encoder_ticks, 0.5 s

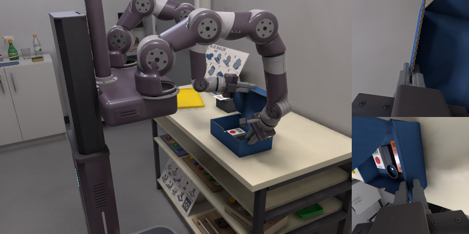R joints 17 63 18 88 63 41 -74, 436 -165 78, 2 61 -80, -4 -80 -61, 14. L joints -24 39 56 82 1 -78 -87, 544 -16 225, 92 -37 -15, -16 1 -99, 8. Torso joints 789. Base. Camera -246 -1017 635, 37 84 -39, 91 -41 -4
2238,2761,2257,3052,2764,2516,1211,14,1780,2495,2683,2976,2063,1159,1057,8,789,0,0,2048

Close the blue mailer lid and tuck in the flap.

2231,2769,2257,3047,2764,2501,1217,12,1777,2395,2645,3068,2067,1333,1097,8,788,0,0,2048
